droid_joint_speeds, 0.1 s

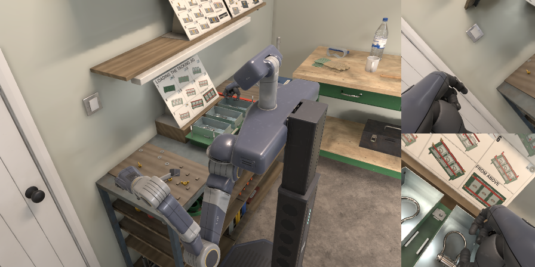R joints 78 64 -51 72 69 -82 -25, 483 -533 134, 0 6 -100, 100 7 0, 15, tips 17 26 107, 17 68 108, 7 44 70, -10 41 62, -21 40 56. L joints 98 55 -23 112 97 -98 -19, 329 428 312, 46 -12 -88, -85 23 -48, 51, tips 15 -2 124, 14 -92 125, 6 -44 74, -10 -40 66, -21 -39 59. Torso joints 577. Base. Camera -336 890 1038, 50 -66 -57, -83 -56 -7

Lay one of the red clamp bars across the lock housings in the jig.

[-0.02, 0.09, 0.05, 0.01, 0.04, -0.09, 0.06, 0.84, 0.000, 0.000, 0.000, 0.000, 0.000, 0.000, 0.000, 0.002, 0.013, 0.000, 0.000, 0.000, 0.000, 0.000, 0.000, 0.00, 0.00, 0.00, 0.00, 0.00, 0.00, 0.00, 0.47, 0.000, 0.000, 0.000, 0.000, 0.000, 0.000, 0.000, 0.000, 0.000, 0.000, 0.000, 0.000, 0.000, 0.000, 0.000, 0.000, 0.000, 0.000, 0.00]
